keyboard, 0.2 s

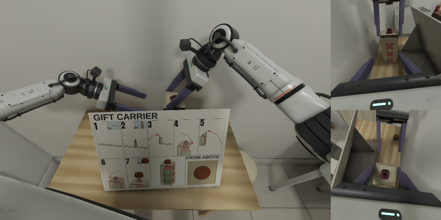R 18 374 389, -54 84 0, 0 0 100, 80. L -90 417 399, 86 50 11, 15 -4 -99, 93. Base. Head 15 49. Camera 578, 0 75 66, 100 0 0

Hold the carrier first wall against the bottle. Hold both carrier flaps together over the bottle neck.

R> d1 f1 s1 j8 x3 L> a29 f4 w8 k3 q7 j4 x3
